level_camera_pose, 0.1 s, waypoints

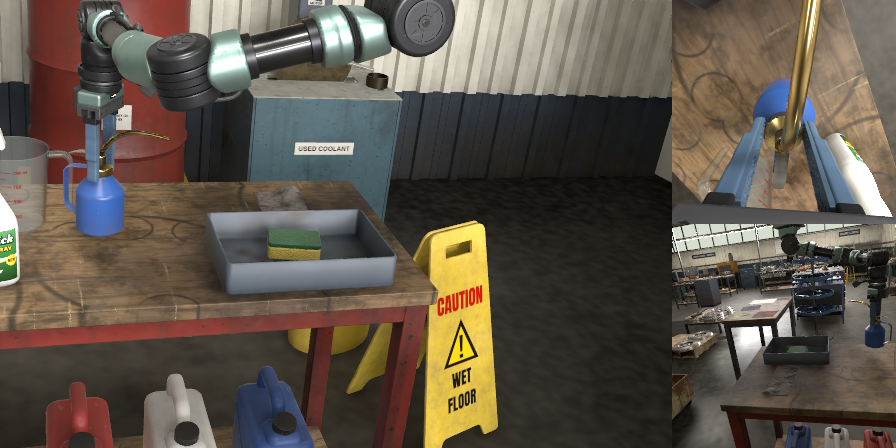R -319 560 1331, 0 100 0, -25 0 -97, 39. Camera 731, 5 42 91, 99 -12 0
R420640583500600500475500403039

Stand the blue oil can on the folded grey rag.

R442636604500600500475500403000
